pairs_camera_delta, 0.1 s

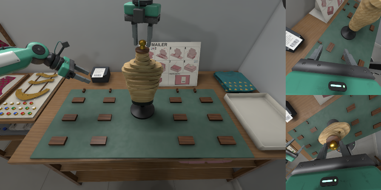R -2 -200 478, -1 72 70, 96 21 -20, 42. L -284 -93 640, 66 35 66, 37 62 -69, 72. Base. Head 0 44. Camera 1397, 0 -72 -70

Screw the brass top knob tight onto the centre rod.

R: position x=+0 y=+0 z=+1 rotation rx=+0.5 ry=-18.6 rz=-18.1 | L: position x=+0 y=+0 z=+0 | base forward=+0 left=+0 turn_left=+0.0 | head pan=+0.1 tilt=+0.1
